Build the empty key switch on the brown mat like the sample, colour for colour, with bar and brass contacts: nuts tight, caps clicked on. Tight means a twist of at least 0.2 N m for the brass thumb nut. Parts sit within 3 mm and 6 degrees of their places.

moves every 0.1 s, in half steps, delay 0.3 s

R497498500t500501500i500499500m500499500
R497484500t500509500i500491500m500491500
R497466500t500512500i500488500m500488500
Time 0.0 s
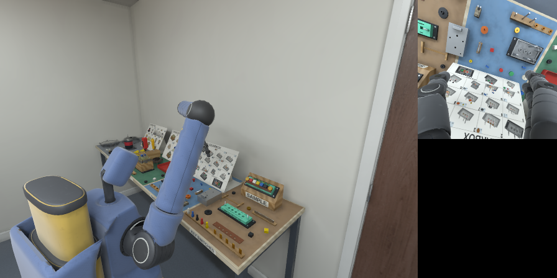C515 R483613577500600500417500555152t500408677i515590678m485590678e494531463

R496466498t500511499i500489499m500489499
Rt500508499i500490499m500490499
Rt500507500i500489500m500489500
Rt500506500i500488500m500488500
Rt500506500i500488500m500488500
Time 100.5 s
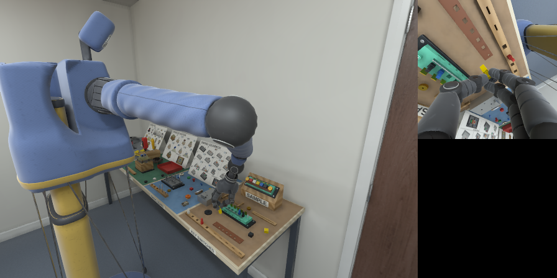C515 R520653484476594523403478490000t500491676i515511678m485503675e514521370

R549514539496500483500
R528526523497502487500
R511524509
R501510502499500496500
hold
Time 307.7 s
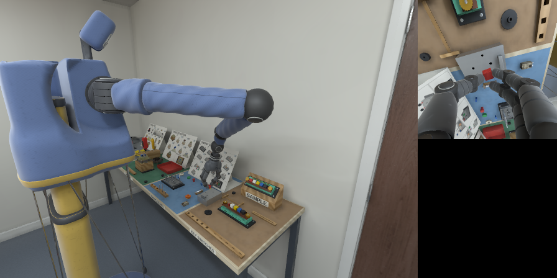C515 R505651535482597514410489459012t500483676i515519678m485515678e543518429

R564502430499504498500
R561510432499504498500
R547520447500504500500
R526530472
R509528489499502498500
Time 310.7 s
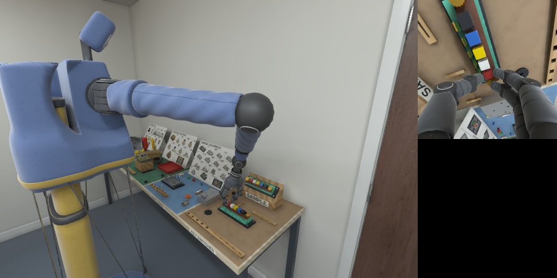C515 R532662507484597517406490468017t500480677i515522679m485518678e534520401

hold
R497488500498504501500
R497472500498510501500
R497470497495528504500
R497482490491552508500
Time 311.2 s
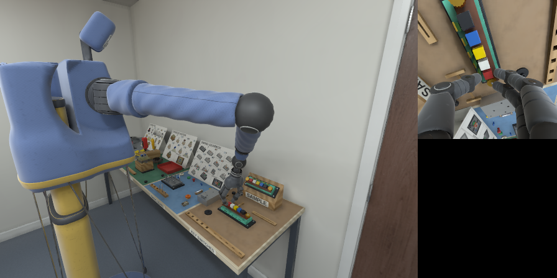C515 R532662507484597516406490468024t500476677i515523678m485522678e534520401

R497494490491550508500
R497498497495526504500
hold
hold
R497496500500500500500
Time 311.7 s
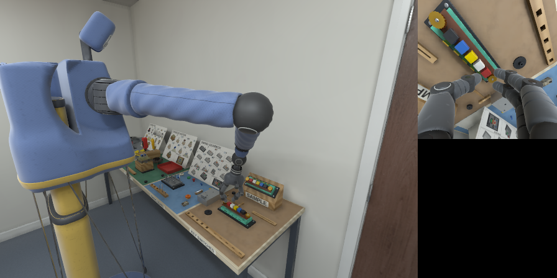C515 R532658505485598516401484501024t500476677i515523678m485522678e532520397

R497496500497512500500t500505500i500495500m500496500e501496502
R497496500490534498500
R496496501488548495500t500505500m500496500
R493498501485552495500t500505500i500495500m500496500
R494496502485552495500t500505500i500495500m500496500e512500526
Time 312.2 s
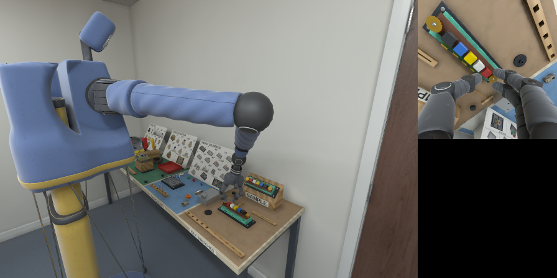C515 R533658505487598515402485515018t500479677i515519678m485520678e533520398

R497496503485552495500t500505500m500496500
R497498503485552495500t500505500i500495500m500496500
R494498502485552495500t500505500i500495500m500496500
R496496501488540495500t500505500i500495500m500496500
R498496501495520497500t500504500i500495500m500496500
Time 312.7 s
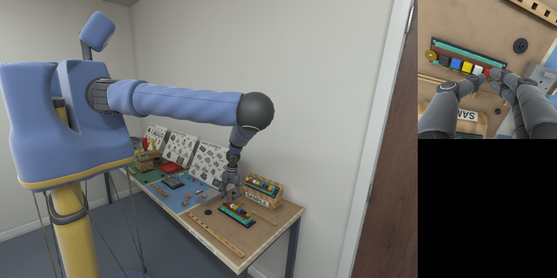C515 R533658505496600506418494557006t500486677i515514678m485515678e535520404

Rm500496500
Rt500501500i500499500m500499500
Rt500506497i500496498m500497498
R494500502t500513494i500490496m500491496
R491508502t500520489i500485492m500486493e502500506
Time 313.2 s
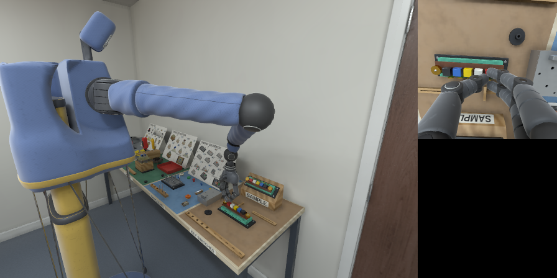C515 R533658505500600500434500576000t500492677i515508678m485509678e537521410

R492516499t500513493i500489495m500490496
R494522500t500507497i500494498m500496499
R496524501t500499500i500499500m500501501
R497530500t500502499i500497499m500499500
R497534500t500510496i500491496m500493498
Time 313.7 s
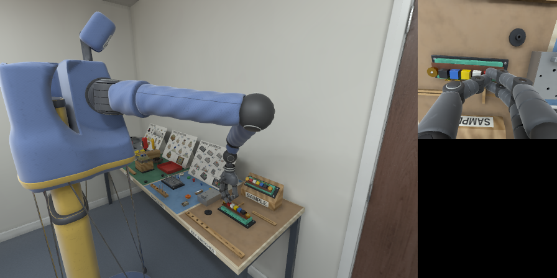C515 R532661505500600500434500575000t500496675i515505677m485506676e538521411

Rt500517492i500485493m500487495
R499520498i500485493
R497496500t500517492
R504484489
R519484470
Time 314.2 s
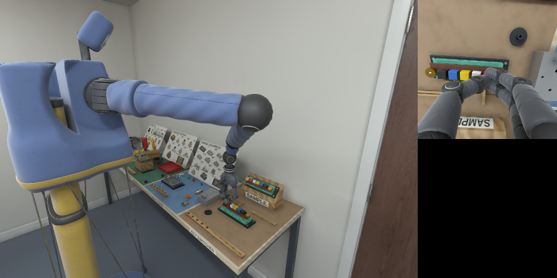C515 R532662505501600500434501575000t500497673i515505677m485506675e538523412

R520494467m500488494
R507510484e496500493
R500522497e503502510
R498530501e503510510
R497534500e502516509
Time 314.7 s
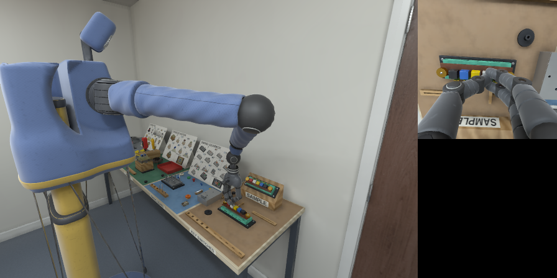C515 R536661501500600500434500575000t500497674i515505677m485506676e536522406

Re500518503
R499518498
R499494498
R505482490
R519484473
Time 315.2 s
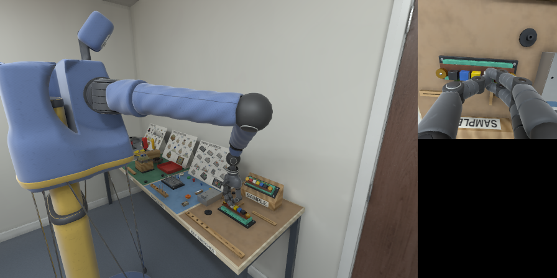C515 R536662501500600500434500575000t500498673i515505677m485506675e536522407

R518496469
R508510482
R500522497
R497528503e506506513
R497532500e505508512
